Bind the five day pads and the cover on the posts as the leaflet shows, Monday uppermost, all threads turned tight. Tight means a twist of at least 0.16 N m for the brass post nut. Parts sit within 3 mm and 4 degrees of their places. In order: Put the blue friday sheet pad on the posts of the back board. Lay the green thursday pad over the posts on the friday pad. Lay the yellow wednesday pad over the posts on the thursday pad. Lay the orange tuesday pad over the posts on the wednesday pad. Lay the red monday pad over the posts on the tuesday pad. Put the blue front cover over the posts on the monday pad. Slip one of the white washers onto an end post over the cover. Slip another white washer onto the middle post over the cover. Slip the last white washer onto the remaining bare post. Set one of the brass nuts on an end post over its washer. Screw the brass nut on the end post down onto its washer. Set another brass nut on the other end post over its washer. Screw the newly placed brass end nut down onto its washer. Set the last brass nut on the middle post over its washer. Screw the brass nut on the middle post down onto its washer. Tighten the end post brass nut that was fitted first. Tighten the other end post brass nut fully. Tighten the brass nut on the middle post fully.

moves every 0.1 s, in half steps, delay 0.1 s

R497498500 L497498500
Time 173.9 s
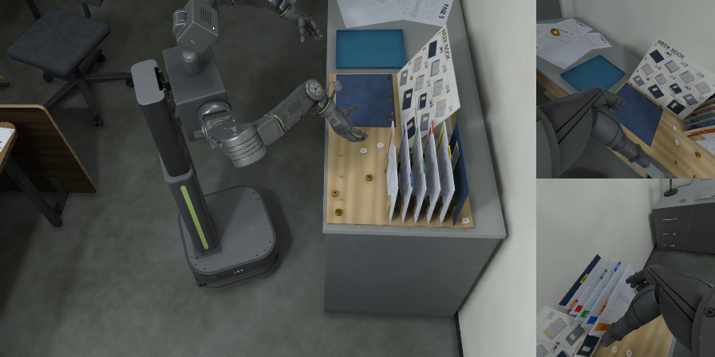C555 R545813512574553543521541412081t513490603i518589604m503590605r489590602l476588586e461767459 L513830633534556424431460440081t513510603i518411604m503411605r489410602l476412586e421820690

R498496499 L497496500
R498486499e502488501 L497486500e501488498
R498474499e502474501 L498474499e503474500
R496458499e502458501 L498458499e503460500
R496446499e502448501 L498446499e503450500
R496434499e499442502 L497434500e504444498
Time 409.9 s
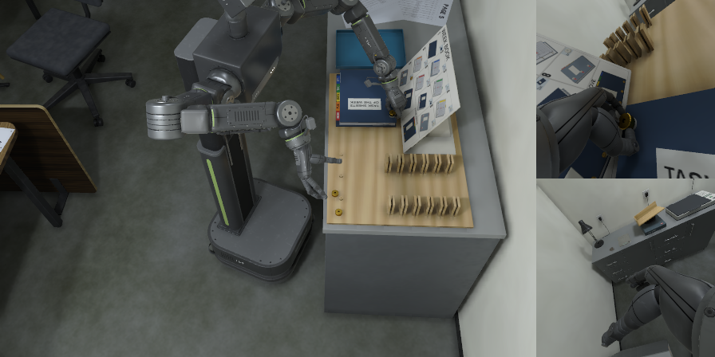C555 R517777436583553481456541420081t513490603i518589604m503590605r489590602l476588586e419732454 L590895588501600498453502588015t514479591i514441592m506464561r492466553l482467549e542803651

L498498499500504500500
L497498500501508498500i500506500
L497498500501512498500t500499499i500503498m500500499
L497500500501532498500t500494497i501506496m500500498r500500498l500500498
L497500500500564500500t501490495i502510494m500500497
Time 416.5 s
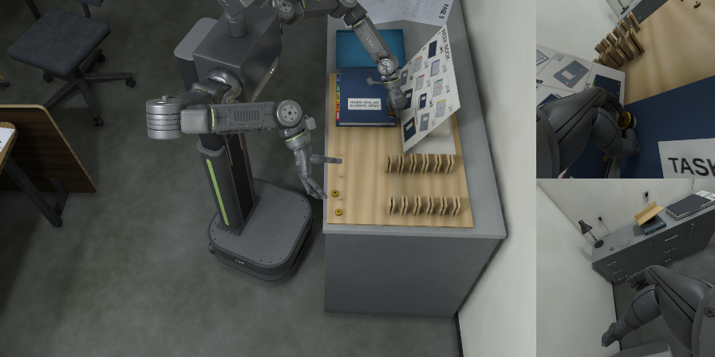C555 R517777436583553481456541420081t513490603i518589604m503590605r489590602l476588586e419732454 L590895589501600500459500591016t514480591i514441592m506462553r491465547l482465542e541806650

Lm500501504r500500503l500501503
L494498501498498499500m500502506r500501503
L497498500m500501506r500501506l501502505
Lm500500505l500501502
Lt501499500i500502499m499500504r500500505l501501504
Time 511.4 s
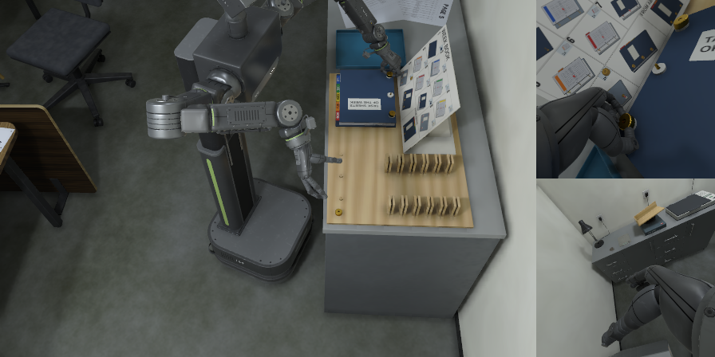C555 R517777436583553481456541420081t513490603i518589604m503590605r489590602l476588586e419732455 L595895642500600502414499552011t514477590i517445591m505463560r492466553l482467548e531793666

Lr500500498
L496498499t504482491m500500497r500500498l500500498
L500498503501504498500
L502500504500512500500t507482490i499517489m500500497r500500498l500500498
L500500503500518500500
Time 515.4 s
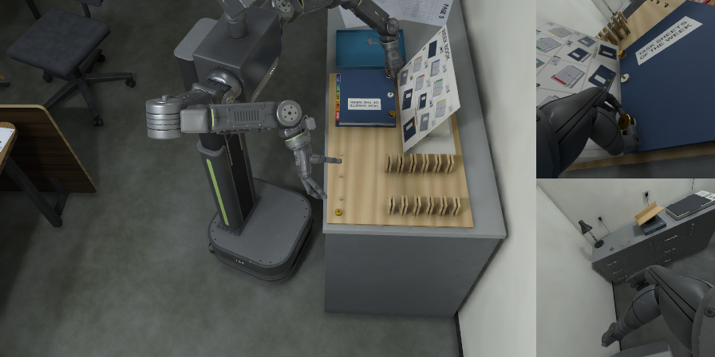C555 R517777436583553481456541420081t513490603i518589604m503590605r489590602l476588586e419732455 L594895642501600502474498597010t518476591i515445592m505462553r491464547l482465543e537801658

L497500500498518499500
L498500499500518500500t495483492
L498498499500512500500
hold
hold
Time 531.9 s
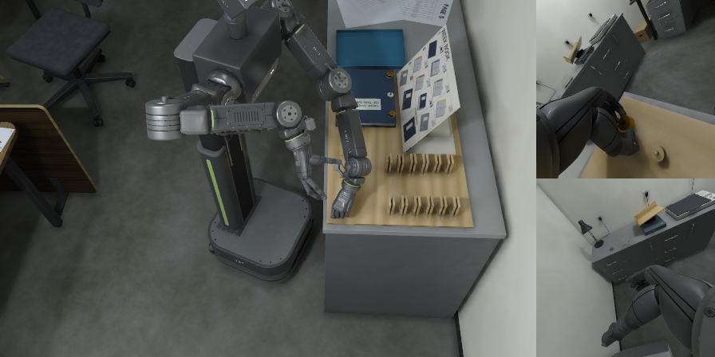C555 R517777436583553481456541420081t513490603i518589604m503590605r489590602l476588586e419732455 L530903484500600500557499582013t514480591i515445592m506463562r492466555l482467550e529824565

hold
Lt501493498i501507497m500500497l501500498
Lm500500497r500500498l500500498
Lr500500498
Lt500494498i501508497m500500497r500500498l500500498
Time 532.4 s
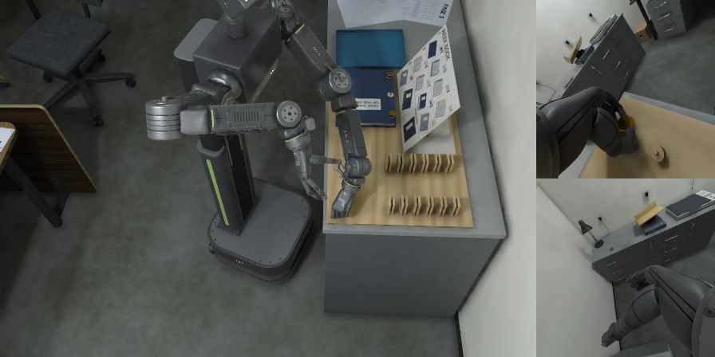C555 R517777436583553481456541420081t513490603i518589604m503590605r489590602l476588586e419732455 L530903484500600500557499582011t515478590i515445591m506463557r492466552l482467547e529824565

hold
Lm500500498r500500498l500499498
L499496502m500500498r500500498
L499486502
L499474502
L499454504m500499499r500499499l500499499
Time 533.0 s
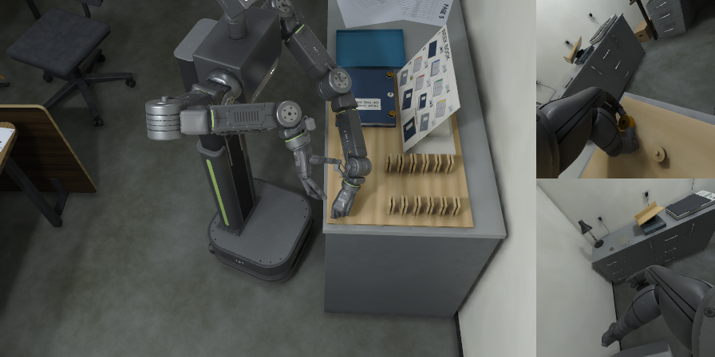C555 R517777436583553481456541420081t513490603i518589604m503590605r489590602l476588586e419732455 L530903484500600500557499582011t515478591i514445592m506463554r492466549l482466544e529824565

L503440510499498502500
L519440537491490505500
L535450570484482511500
L550466599476472514500r500499499
L555476616475468516500
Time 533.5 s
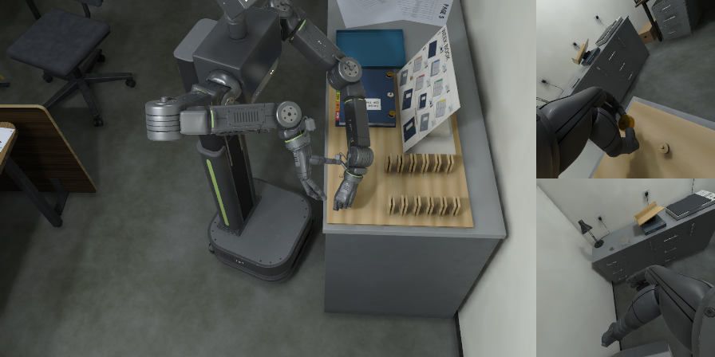C555 R517777435583553481456542421081t513490603i518589604m503590605r489590602l476588586e419732455 L532893488499600497553503585011t515478591i514445592m506462553r492466548l482465543e540820576

L557486625475464516500
L558490628476460514500
L556494630479458511500
L555496631481458511500
L554498633484456511500
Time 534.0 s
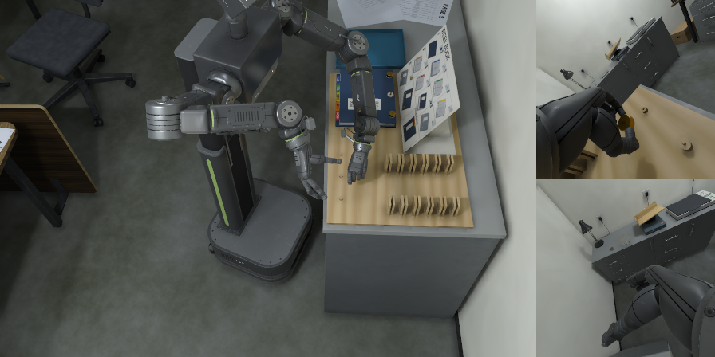C555 R517777436583553481456541420081t513490603i518589604m503590605r489590602l476588586e418732455 L544889512492597478528523593011t515478591i514445592m506462553r492465547l482465543e547821609

L553498634485456509500
L551498633489454507500
L548498631491454505500
L546500627494452505500
L546500624496452505500
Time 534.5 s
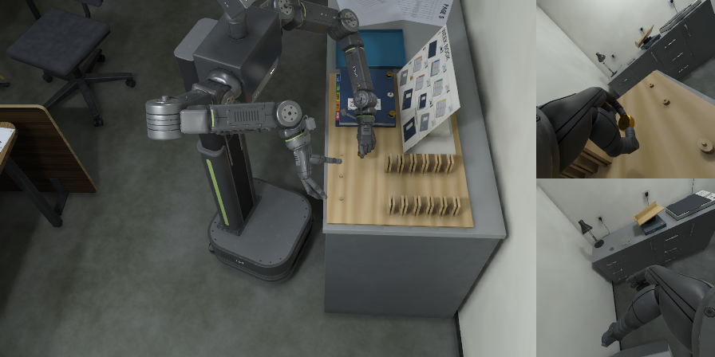C555 R517777436583553481456541420081t513490603i518589604m503590605r489590602l476588586e418732455 L555889538495594466496533594011t515478591i514445592m506462553r492465547l482465543e541820638

L547498620501454506500
L545496616501454506500
L544496613502454507500
L542494609505454506500
L545492606507454508500
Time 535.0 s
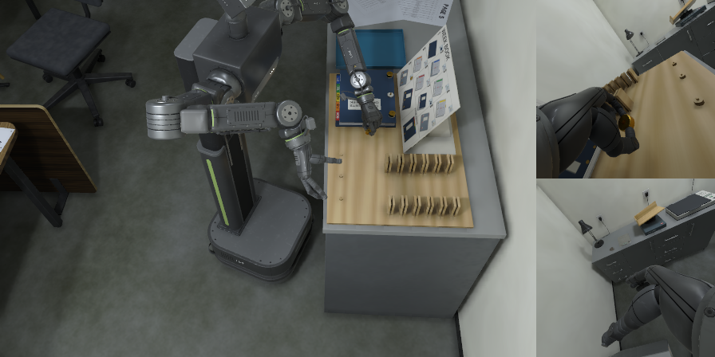C555 R517777436583553481456541420081t513490603i518589604m503590605r489590602l476588586e419732455 L564888563503594465464533587011t515478591i514445592m506462553r492465547l482465543e533813655

L546490601509454507500
L545492598511454509500
L544490597513454510500
L543488594513454510500
L544486590515456509500
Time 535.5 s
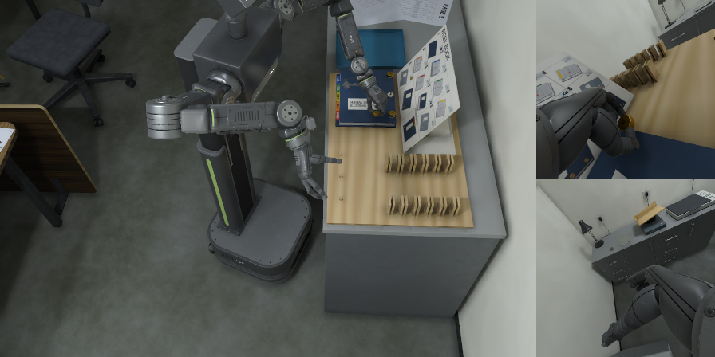C555 R517777436583553481456541420081t513490603i518589604m503590605r489590602l476588586e419732455 L574887584508596473435526572011t515478591i514445592m506462553r492465547l482465543e533800662

L543486584517456511500
L544484580519458512500
L546484578519458512500e504464505
L545482576519458512500e507466501
L545482573520458513500
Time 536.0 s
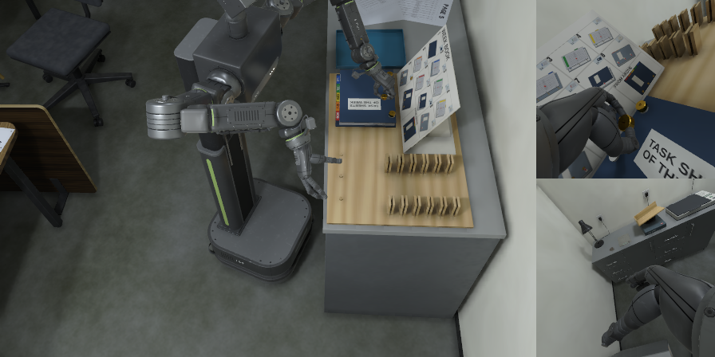C555 R517777436583553481456541420081t513490603i518589604m503590605r489590602l476588586e419732455 L584884602507599486415513551011t515478591i514445592m506462553r492465547l482465543e532791665

L541484567520462513500
L532502550517472511500
L520518530511482506500
L509520515
L502512507502496501500
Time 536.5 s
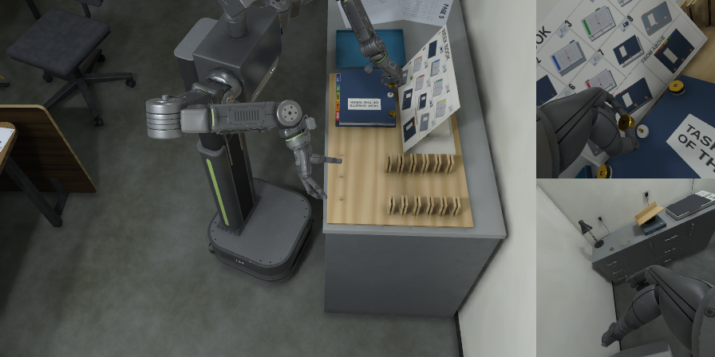C555 R517777436583553481456541420081t513490603i518589604m503590605r489590602l476588586e419732455 L592883615500600499404501529011t515478591i514445592m506462553r492465547l482465543e534787664

hold
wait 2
L498498499
hold
hold
L498500496
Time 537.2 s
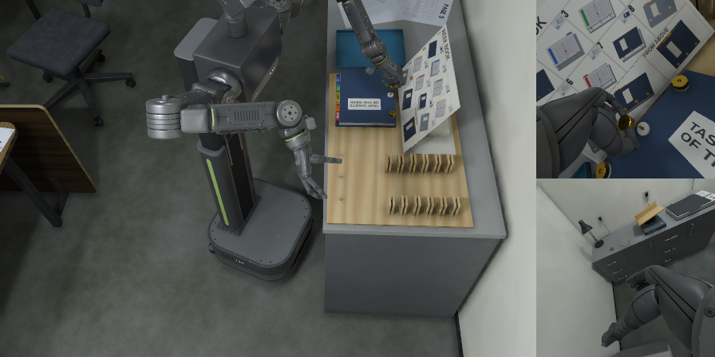C555 R517777436583553481456541420081t513490603i518589604m503590605r489590602l476588586e419732455 L592885616500600500404500528011t515478591i514445592m506462553r492465547l482465543e535788663

hold
hold
hold
L497510498504500498500
L495520496505500496500
L494528495506500495500
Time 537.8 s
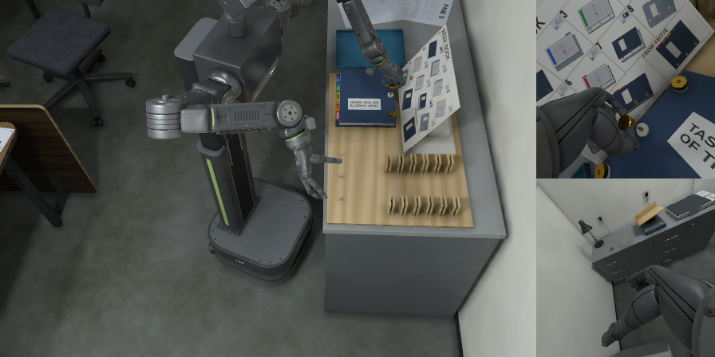C555 R517777436583553481456541420081t513490603i518589604m503590605r489590602l476588586e419732455 L592885615500600500404500528011t515478591i514445592m506462553r492465547l482465543e535788663

L495530496
L497528498502500497500
L497524498
L497520500
L497518500501502498500
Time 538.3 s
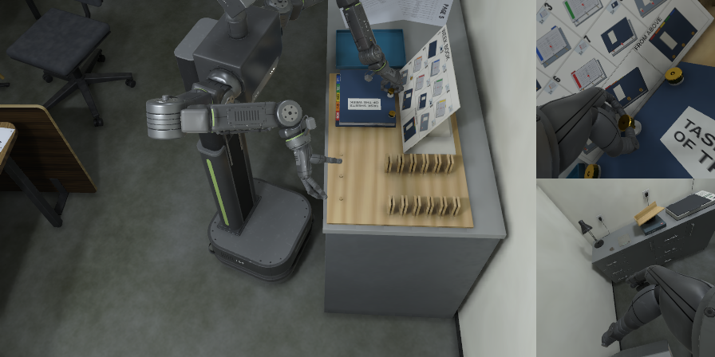C555 R517777436583553481456541420081t513490603i518589604m503590605r489590602l476588586e419732455 L592891615502600503404501528011t515478591i514445592m506462553r492465547l482465543e537792660

L497512500500510500500
L498506499500522500500
L497500500500530500500
L496500499500534500500
L496500499500534500500
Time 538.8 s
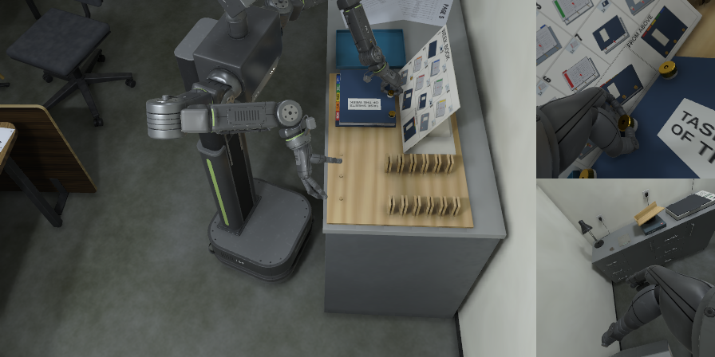C555 R517777436583553481456541420081t513490603i518589604m503590605r489590602l476588586e419732455 L592894615503600503407501537011t515478591i514445592m506462553r492465547l482465543e538793659

L496498499500532500500
L496498499501524498500
hold
hold
hold
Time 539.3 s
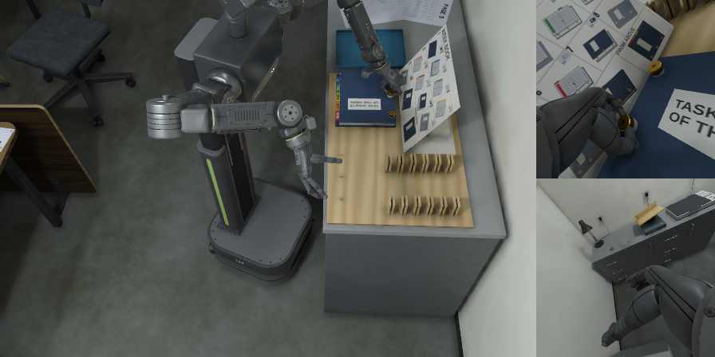C555 R517777436583553481456541420081t513490603i518589604m503590605r489590602l476588586e419732455 L592894615503600503416501554011t514478591i514445592m506462553r492465547l482465543e537793660

hold
L497500500500484500500t500497499i501505498
L497500500500462500500t500500499i500501500
L497500500499428502500t500501500i500499500
L497498500496400502500t500502500i500498500
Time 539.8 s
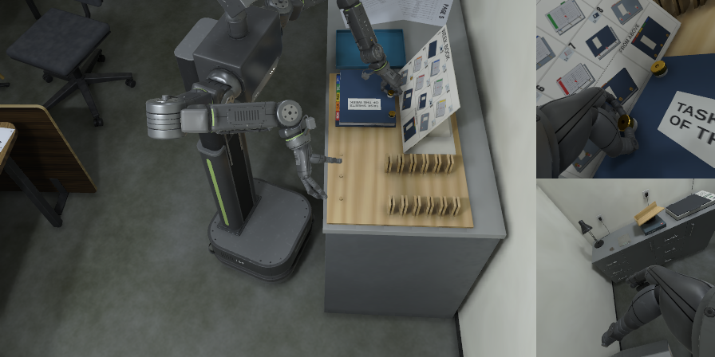C555 R517777436583553481456541420081t513490603i518589604m503590605r489590602l476588586e419732455 L592894615503600503410501544012t514478590i514444592m506462553r492465547l482465543e537793660

L497500500496382502500t500503500i500498500
L497498500496374502500i500498500e530524458
L494498501497372500500t500501500
L494498501497370500500t500499500m500501504r500500501l500501503
L494498501500370500500m500502506r500501505
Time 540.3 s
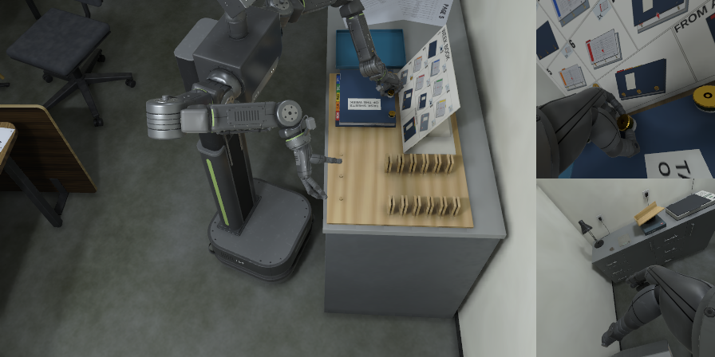C555 R517777436583553481456541420081t513490603i518589604m503590605r489590602l476588586e419732455 L592894615500600500407500463016t514481590i514442592m506462553r492465547l482465543e541798654

L494498501500370500500m500501506e538530425
L494498498502370501500i500500499m500500504l500500502e545514413
L495498496502378501500r500500502e548498408
L498496496503412500500r500500502
Ll501501502
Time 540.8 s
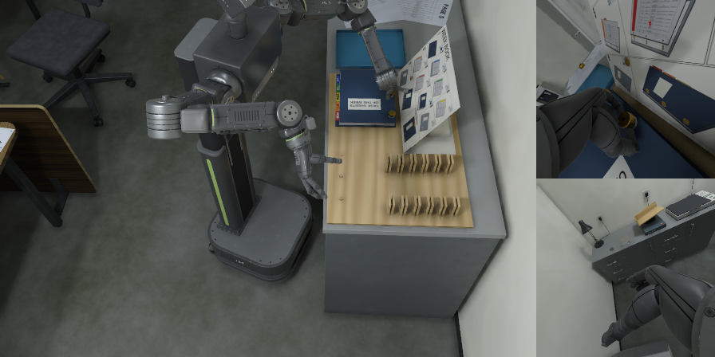C555 R517777436583553481456541420081t513490603i518589604m503590605r489590602l476588586e419732455 L591895615499600499471499404015t514480590i514441591m506463560r492466553l481466547e549802640

hold
L499496502500494500500
hold
hold
hold
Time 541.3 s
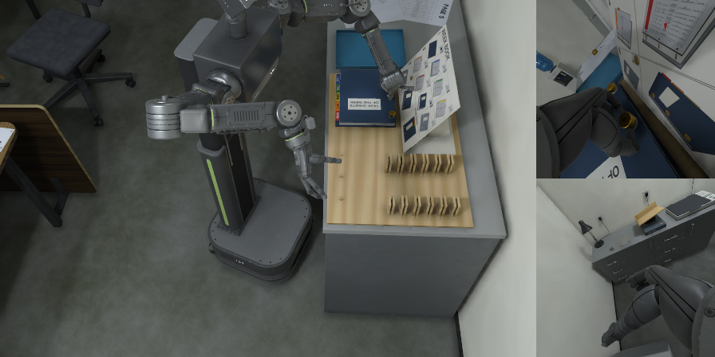C555 R517777436583553481456541420081t513490603i518589604m503590605r489590602l476588586e418732455 L591894614500600500485500401015t514480590i514441591m506463560r492466554l482467549e551802635

L499500502500502500500t501495500m500500502r500500502l500500501e505492494
L500500503500504500500e506490492
L500498503500510500500e505490494
L500498503500520500500t500502500e504488498
L499500504500556500500t500498499i501504499m500500499r500500499
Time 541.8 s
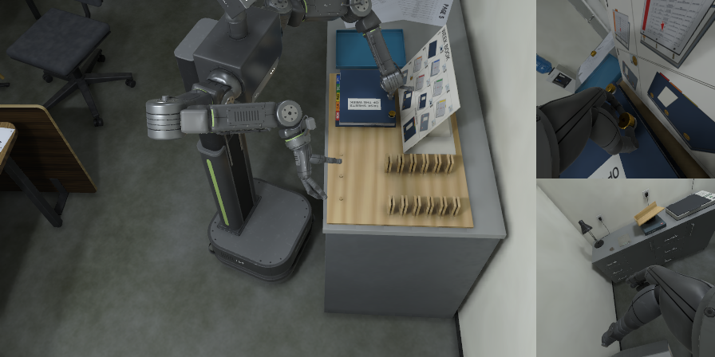C555 R517777436583553481456541420081t513490603i518589604m503590605r489590602l476588586e418732455 L591894614499600500482500402012t515476591i514441591m506463562r492466556l482467550e552800635

L501500506500596500500t500494497i501508497m500500497r500500497l500500498
L500498503500626500500i501506498
L499498502498640499500t500493497i500505498m500500497l501500498e459484585
L498498503498644499500t500492497i501505498m500500497r500500498l501499498
L498498503498646499500t500491496i501506498r500500498
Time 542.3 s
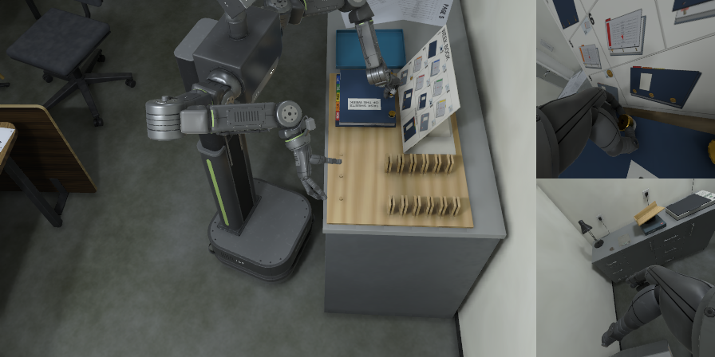C555 R517777436583553481456541420081t513490603i518589604m503590605r489590602l476588586e418732455 L592894615499600500421499439011t515477590i515444590m506463559r492466553l482467548e548796644

L500498503500646497500m500500497r500500498l500500498e460474565
L500498503501646498500t500489496i501508498r500500498l500500498
L502498501500646500500m500500498r500500498
L502498501500646500500m500500498r500500498l500500498
L502500501500646500500i501507497r499500498
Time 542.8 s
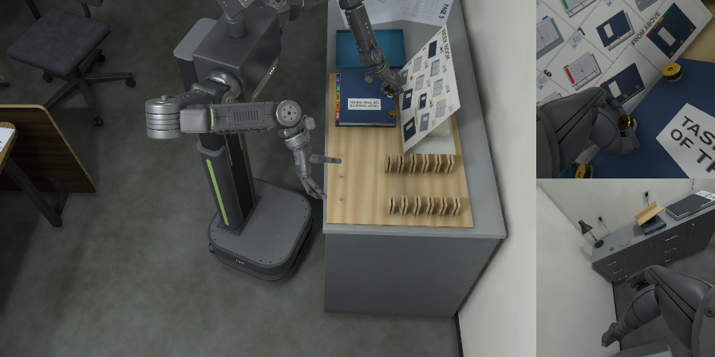C555 R517777436583553481456541420081t513490603i518589604m503590605r489590602l476588586e419732455 L592894615500600501407500538011t515478591i515445591m506463555r492466550l482466545e540792657

L500500503500646500500m500499498r499499498l500499499
L502500501500646500500l500499499
L500500500500644500500
L500500500500644500500
L500500500499636502500
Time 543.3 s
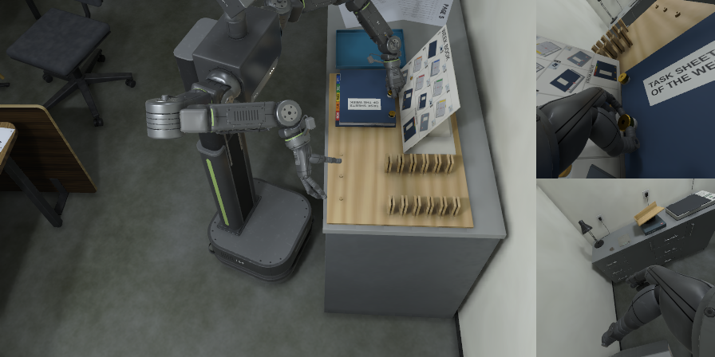C555 R517777436583553481456541420081t513490603i518589604m503590605r489590602l476588586e419732455 L592894615501600501486499599011t516478591i515445591m506462553r491465548l482465543e542795653

L500498500499598502500
L500498497499554502500
hold
hold
hold
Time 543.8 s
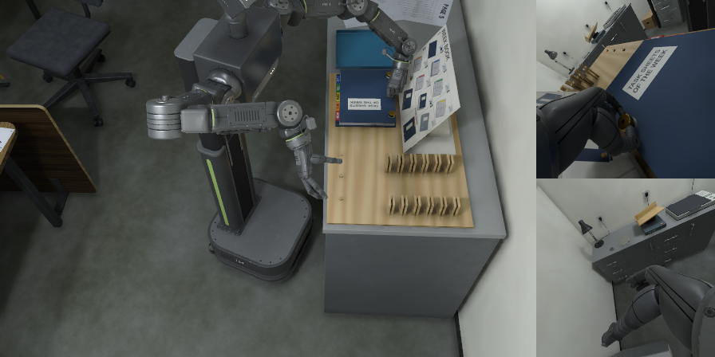C555 R517777436583553481456541420081t513490603i518589604m503590605r489590602l476588586e419732455 L592894615500600500538500592011t516477591i514444591m506462553r491465548l482465543e548802641

hold
L500498497500484500500t500494498i501504499
L500498497500462500500t501500500i500501500
L501500498501426498500t500501500i500499500
L500500500501392498500t500502500i500498500
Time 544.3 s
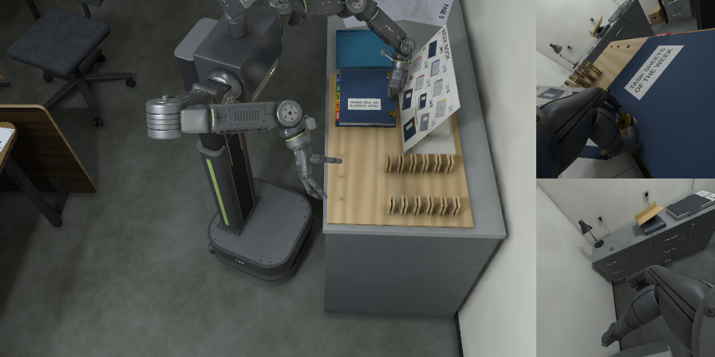C555 R517777436583553481456541420081t513490603i518589604m503590605r489590602l476588586e419732455 L592894615500600500528500596012t516478591i515444591m506462553r491465548l482465543e548801642

L500498500500370500500
L497496500498362499500i500499500
L497496500498360499500
L497496500497358498500
L497496500497358498500e494484511
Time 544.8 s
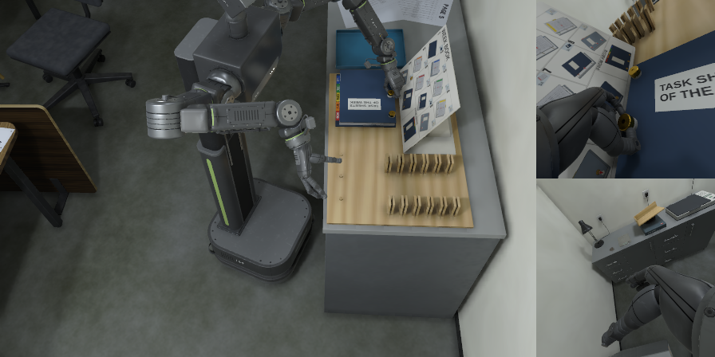C555 R517777436583553481456541420081t513490603i518589604m503590605r489590602l476588586e418732455 L592895615500600501441499581015t516480591i515442591m506462553r491465548l482465543e540794657

L496496502498358499500t500500499e495506504
L495498504502358501500
L495500504503358502500t500499499
L493500502503358502500e535528449
L493500502502358501500
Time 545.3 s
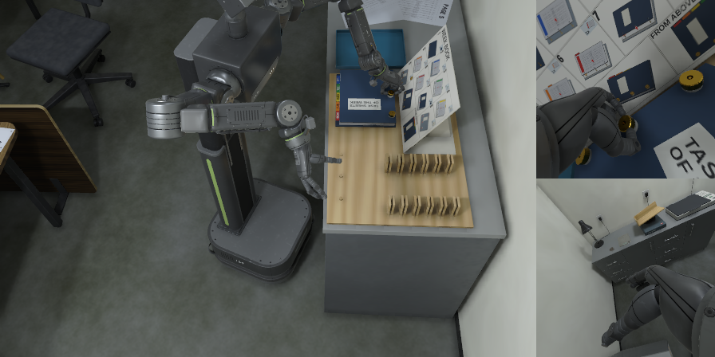C555 R517777436583553481456541420081t513490603i518589604m503590605r489590602l476588586e419732455 L592894615500600499400500492015t516480590i515442591m506462553r491465548l482465543e540794657

L494500501503358500500t500499500e544528423
L496498499503358500500
L494500498502360501500e544522410
L495500496502366501500e542514406
L498498496502404501500
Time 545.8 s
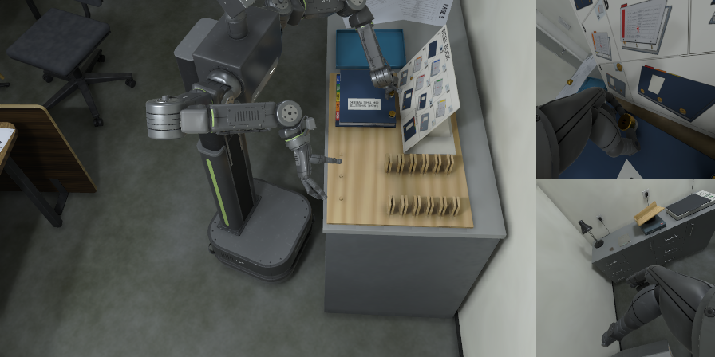C555 R517777436583553481456541420081t513490603i518589604m503590605r489590602l476588586e419732455 L591895615500600499454499411015t515480591i515442591m506462553r491465548l482465543e548800643

L501496496502446501500
hold
L497498500
hold
hold
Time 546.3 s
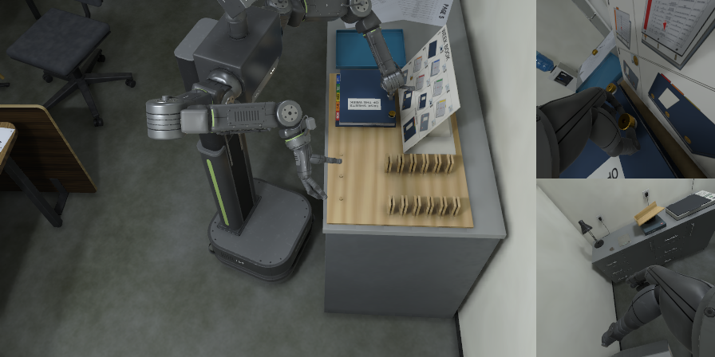C555 R517777436583553481456541420081t513490603i518589604m503590605r489590602l476588586e418732455 L591894615499600500485500401014t515479591i515442591m506462553r491465548l482465543e552801635

hold
L500500500500502500500t499497500i500502500m500501510r500501508l500502507
L500498500500506500500t499495500i500505500
L499498502500510500500i500503500
L499498502500520500500t499499499i500502499e502490504
L499500502500556497500t500495497i501505497m500500498r500500498l501499499
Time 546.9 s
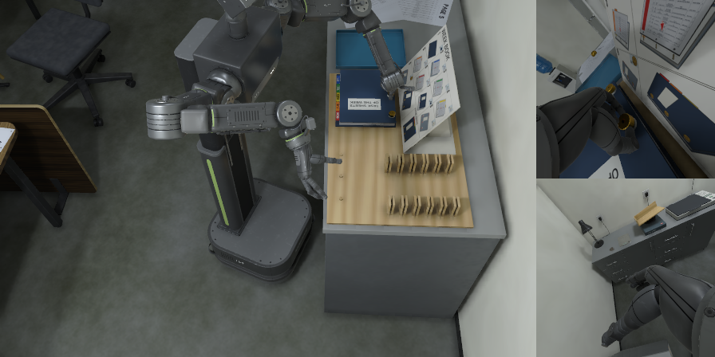C555 R517777436583553481456541420081t513490603i518589604m503590605r489590602l476588586e419732455 L591894615499600500482500402011t515477591i514444592m506464562r491466555l482467550e551801635

L500500503498596499500t501491496i502509496l501500498
L498500503500626500500i501507497m500500497l501500498
L498498503500640500500i501508497m500500497r500500498l501500498
L499500502500644500500t500490496r500500498l501500498e451486586
L499498502500644500500m500500497r500500498l500500498
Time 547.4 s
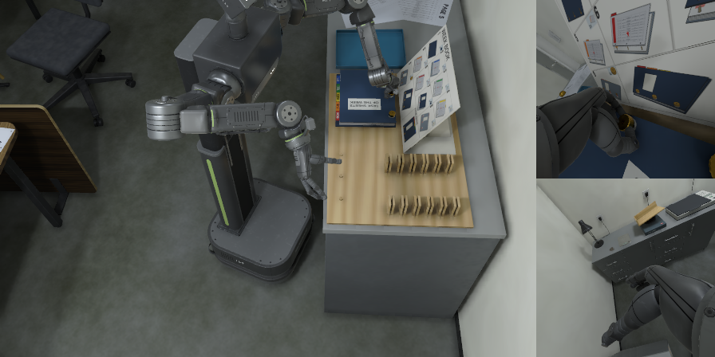C555 R517777436583553481456541420081t513490603i518589604m503590605r489590602l476588586e418732455 L592894615500600500427500432011t515477590i515445591m506463559r491466553l483467548e548796644

L499498502500646500500r500500498l500500498e455480569
L499498502498646499500
L500498500498646499500t501490496m500500498r500500498l500500498
L502498501498646499500
L502498501500646500500
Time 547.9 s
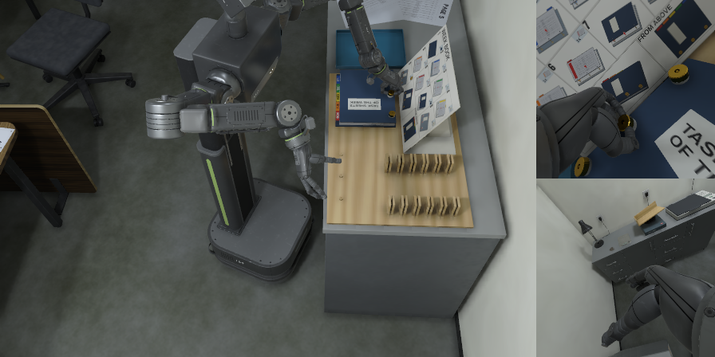C555 R517777436583553481456541420081t513490603i518589604m503590605r489590602l476588586e419732455 L592895615500600500404500528011t515477590i515445591m506463556r492466550l482467545e540792658

L500500500500646500500m500499498r500499498l500499499e513522480
L500500500500646500500
L500500500500644500500
L498500499500644500500
L498498499500636500500
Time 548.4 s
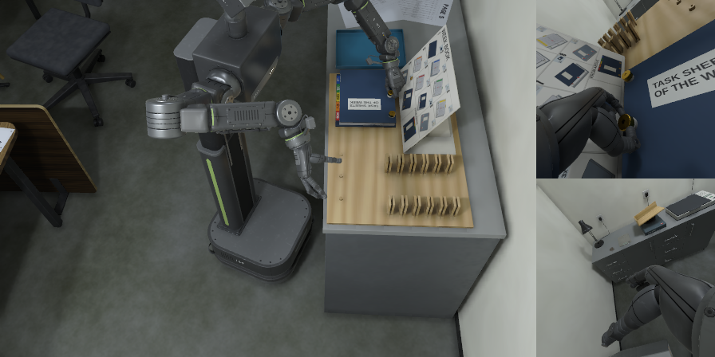C555 R517777436583553481456541420081t513490603i518589604m503590605r489590602l476588586e419732455 L592895615500600500476500597011t517478590i515445591m506462553r492466548l482466543e542796653

L498498499500598500500
L498498499500554500500
hold
L498498499500506500500
Lt498492497i501506497r500499499l500499499
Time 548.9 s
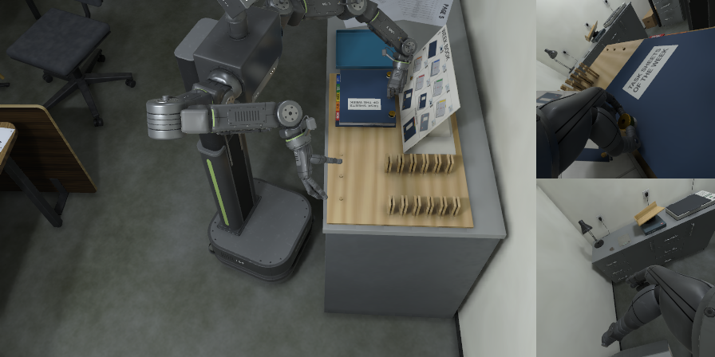C555 R517777436583553481456541420081t513490603i518589604m503590605r489590602l476588586e419732455 L592895615501600500538500592011t517477590i515445591m506462553r492466548l482466543e548803641

Lt498495498i501503499
Lt498496498i501502499l500499500
L498498499500490500500t499498499i500501499
L498498499500476500500t501500500i500501500r500501501l500501501
L498498499500446500500t500501500i499500500l500501500
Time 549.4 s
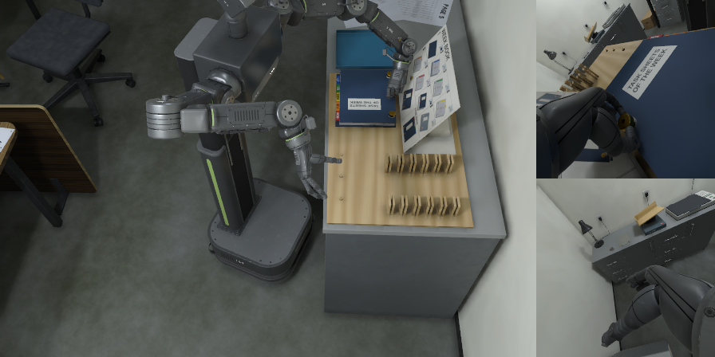C555 R517777436583553481456541420081t513490603i518589604m503590605r489590602l476588586e419732455 L592895615500600500538500593011t516477590i515444591m506462553r492465547l481465543e548803641

L500498500500410500500t500502500i500499500
L499498502500382500500t500502500i500498500
L499498502498366499500
L496496502498360499500
L497496500498358499500
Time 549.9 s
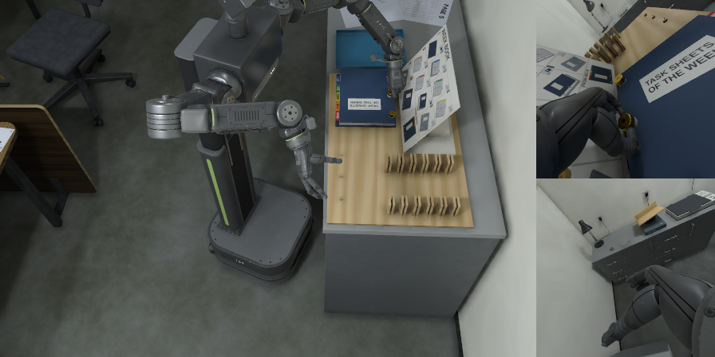C555 R517777436583553481456541420081t513490603i518589604m503590605r489590602l476588586e418732455 L592895615500600501477499597015t516480591i514442591m506462553r492466548l481466543e542797653

L497496500498358499500e492472517
L496496502498358499500
L495500504502358501500
L494500505503358502500t500499499
L493500502502360501500t500499499
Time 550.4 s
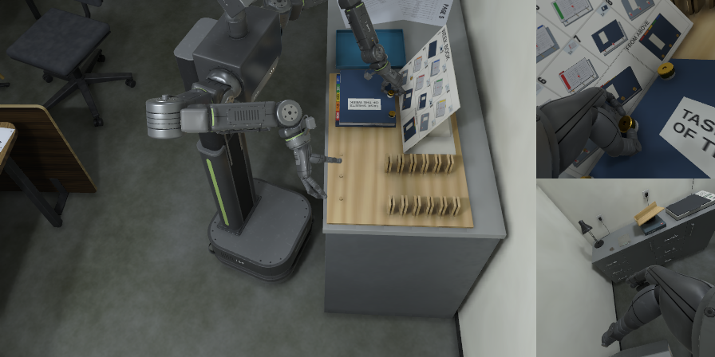C555 R517777436583553481456541420081t513490603i518589604m503590605r489590602l476588586e419732455 L593894615500600499405501532016t516481591i514442591m506462553r492466548l481466543e539792658

L493500502503360500500
L493500499503360500500t500499499
L493500499502358501500e543534422
L494500498502358501500
L494500498502358501500e545518406
